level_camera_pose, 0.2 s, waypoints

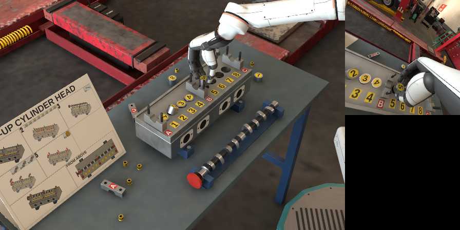R 110 1002 1265, 7 99 -9, -60 11 79, 26, tips 22 42 177, 33 90 178, 9 89 178, -14 61 79, -31 60 72. Base. Camera 1178, 0 68 73, 100 0 0
R527751566507599491440511579026t500500500i500500500m500500500r500500500l500500500 B500500500

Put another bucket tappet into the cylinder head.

R527752566507599490440512579011t501516496i499494499m499491497l501500500
